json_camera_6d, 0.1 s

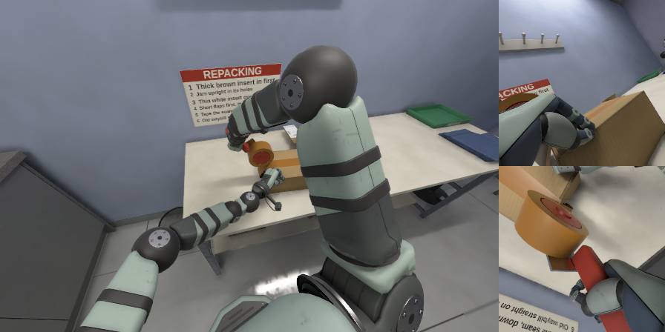R -43 -120 685, 0 -54 84, -25 82 52, 0, tips 16 38 101, 16 45 104, 5 24 70, -7 18 66. L 136 50 692, 63 13 77, -17 99 -3, 0, tips 11 -32 104, 18 -39 104, 3 -47 107, -11 -50 102. Base. Head -30 46. Camera 647, 0 -69 -72
{"right": {"position": [-0.043, -0.120, 0.685], "rotation": [0.969, 0.208, 0.135, -0.248, 0.818, 0.519], "gripper": 0.000, "thumb": [0.016, 0.038, 0.101], "index": [0.016, 0.045, 0.104], "middle": [0.005, 0.024, 0.070], "ring": [-0.007, 0.018, 0.066]}, "left": {"position": [0.136, 0.050, 0.692], "rotation": [0.759, 0.109, -0.641, -0.166, 0.986, -0.029], "gripper": 0.000, "thumb": [0.011, -0.032, 0.104], "index": [0.018, -0.039, 0.104], "middle": [0.003, -0.047, 0.107], "ring": [-0.011, -0.050, 0.102]}, "base": [0.000, 0.000, 0.000], "head": [-0.516, 0.802]}

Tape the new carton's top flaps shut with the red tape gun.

{"right": {"position": [-0.059, -0.123, 0.678], "rotation": [0.965, 0.211, 0.153, -0.261, 0.823, 0.505], "gripper": 0.000, "thumb": [0.014, 0.050, 0.095], "index": [0.017, 0.031, 0.098], "middle": [0.005, 0.023, 0.063], "ring": [-0.007, 0.018, 0.061]}, "left": {"position": [0.134, 0.054, 0.698], "rotation": [0.766, 0.104, -0.635, -0.169, 0.985, -0.042], "gripper": 0.000, "thumb": [0.012, -0.035, 0.103], "index": [0.018, -0.039, 0.104], "middle": [0.003, -0.041, 0.105], "ring": [-0.011, -0.049, 0.102]}, "base": [0.000, 0.000, 0.000], "head": [-0.516, 0.802]}
